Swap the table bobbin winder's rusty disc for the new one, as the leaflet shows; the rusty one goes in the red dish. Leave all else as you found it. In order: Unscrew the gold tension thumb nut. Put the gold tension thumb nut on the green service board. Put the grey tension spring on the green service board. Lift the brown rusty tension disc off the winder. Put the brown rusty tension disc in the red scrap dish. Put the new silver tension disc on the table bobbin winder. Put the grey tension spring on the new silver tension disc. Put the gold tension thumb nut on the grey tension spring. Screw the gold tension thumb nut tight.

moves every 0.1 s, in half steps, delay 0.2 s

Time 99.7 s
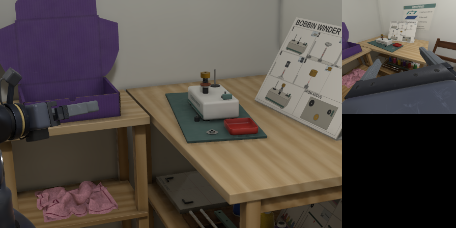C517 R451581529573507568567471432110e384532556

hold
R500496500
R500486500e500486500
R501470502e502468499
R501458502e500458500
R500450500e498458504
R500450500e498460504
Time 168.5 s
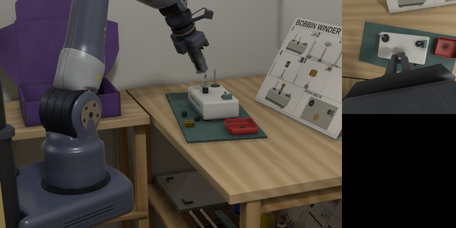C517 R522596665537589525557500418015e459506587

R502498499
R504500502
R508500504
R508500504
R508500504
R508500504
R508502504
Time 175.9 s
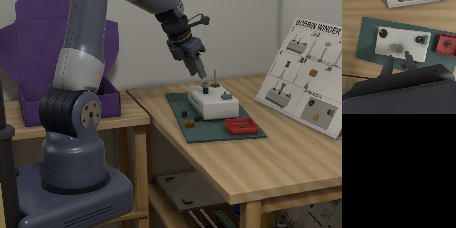C517 R519600664537589526559500419033e457505586

R476560483500496500500
R490548490
R496530495
R499518498
R502508499
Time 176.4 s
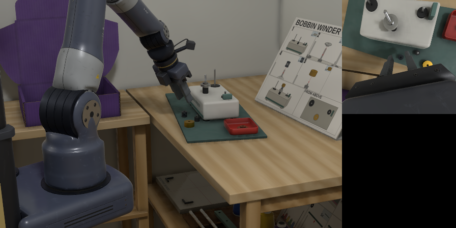C517 R508617657536589528562500422033e457506588

R502504499
hold
hold
hold
R499506498
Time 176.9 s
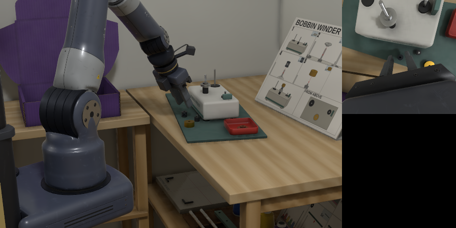C517 R508620657536589528562500422033e458506590

R499514498
R500524500
R502528499
R502524499
R502516499
R499508498
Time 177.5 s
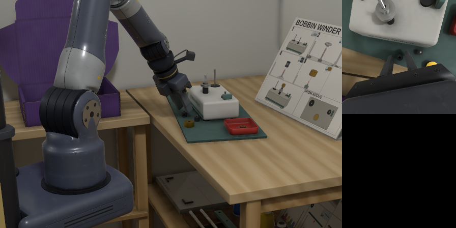C517 R508624657536589528562500422033e459508593

R499504498
hold
hold
R500498497500500500467
hold
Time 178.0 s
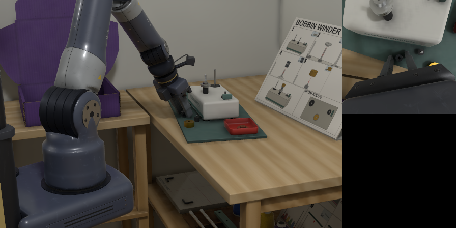C517 R508627657536589528562500422033e461509594

hold
hold
hold
hold
hold
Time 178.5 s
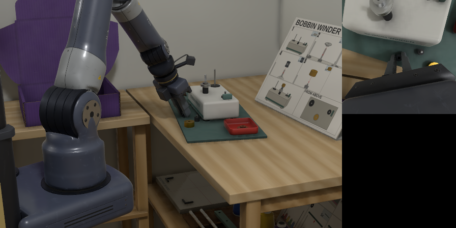C517 R508627657536589528562500422016e460509594

hold
R499488498
R500472500
R503448500
R507430502500502500500
R516414508500504500500
R527412514500506500500
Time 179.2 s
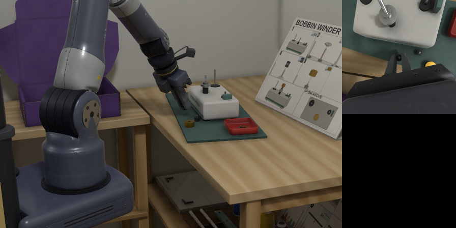C517 R509619657536589528562500422016e458507591

R537414521
R541422526500504500500
R541438526500504500500
R537462521
R523488513
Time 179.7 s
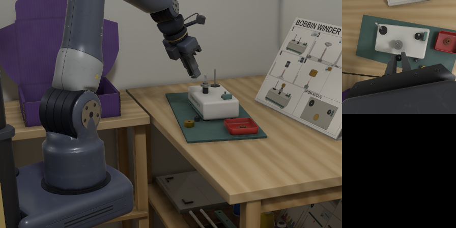C517 R517597663537589526559500419016e456504584

R508506504
R502508499
R500504497
hold
hold
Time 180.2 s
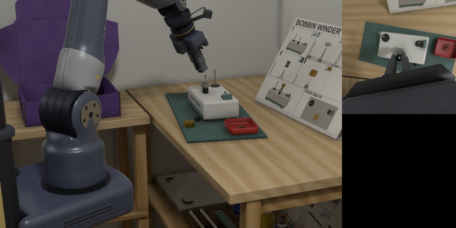C517 R522595665537589526558500419016e458505586

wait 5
R501500502
R505500503
R508502504
R508502504
R507502505
R507500505
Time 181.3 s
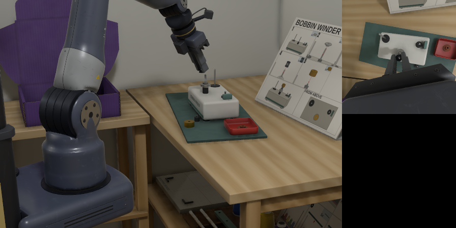C517 R522596666537589526558500419016e459506587

R508502504
R507504502
R504506502
R502508499
R502508499
